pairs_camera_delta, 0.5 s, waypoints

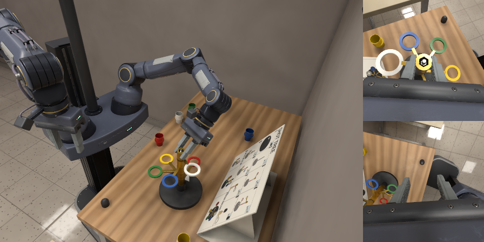R -308 68 647, -2 79 61, -98 -14 15, 54. L -2 113 833, -57 81 16, -55 -52 66, 27. Base. Camera 816, 2 -79 -61

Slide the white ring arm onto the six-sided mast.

R: position x=+0 y=+0 z=+0 | L: position x=+1 y=+6 z=+5 grip=+27 | base forward=+0 left=+0 turn_left=+0.0
